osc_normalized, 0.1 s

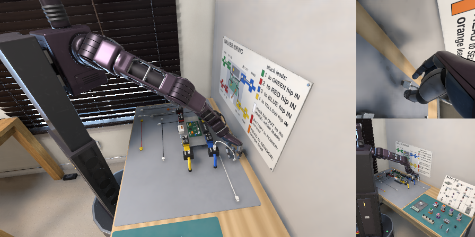R 333 -598 30, -42 -29 -86, 43 -90 9, 14, tips 12 20 105, 13 58 105, 6 36 62, -9 33 55, -18 33 50. Base. Camera -194 -746 646, 59 54 -60, 63 -77 -8

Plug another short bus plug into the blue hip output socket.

[-0.008, -0.004, -0.019, 0.000, 0.000, 0.000, 0.66, 0.000, 0.000, 0.000, 0.000, 0.000, 0.000, 0.000, 0.000, 0.000, 0.000, 0.000, 0.000, 0.000, 0.000, 0.000, 0.000, 0.000, 0.000]
